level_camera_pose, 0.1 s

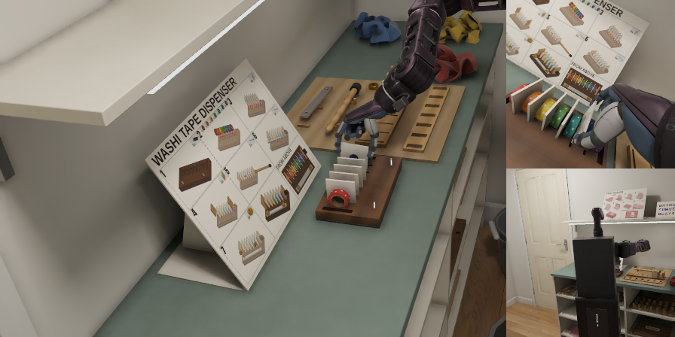R 122 710 1159, -21 95 -22, -92 -11 38, 37, tips 13 6 104, 13 73 105, 6 38 53, -8 36 47, -18 35 43. Base. Camera 785, -7 53 85, 99 14 0
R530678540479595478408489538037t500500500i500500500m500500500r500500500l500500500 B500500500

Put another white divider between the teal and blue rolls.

R529677540478595479408487538022t500514499i500485499r500499500
